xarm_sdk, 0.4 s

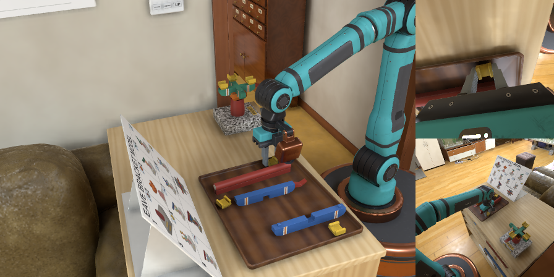R 580 108 23, 0 0 -100, -100 -8 0, 32. Camera 1067 1052 764, -24 -82 -53, -95 32 -6
arm.set_servo_cartesian([580.4, 108.0, 23.4, -179.8, 0.0, -85.5])
arm.set_gripper_position(244)

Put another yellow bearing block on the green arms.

arm.set_servo_cartesian([581.4, 107.4, 36.1, -179.8, 0.0, -85.5])
arm.set_gripper_position(180)
